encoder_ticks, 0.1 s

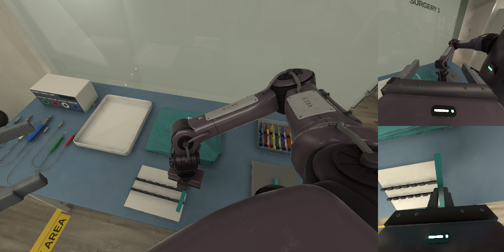R joints 67 47 -102 114 -69 -27 24, 335 -164 937, 0 0 -100, -77 -64 0, 13. L joints 9 44 17 135 -66 34 -108, 364 90 1369, 8 -99 -7, -99 -9 7, 110. Torso joints 905. Base. Camera 119 -38 1609, 52 -33 -78, -53 -85 0
2806,2584,887,3350,1267,1746,2326,13,2145,2547,2242,3583,1293,2433,823,110,905,0,0,2048

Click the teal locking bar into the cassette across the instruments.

2815,2713,878,3378,1303,1766,2325,0,2146,2546,2242,3584,1293,2432,824,110,904,0,0,2048
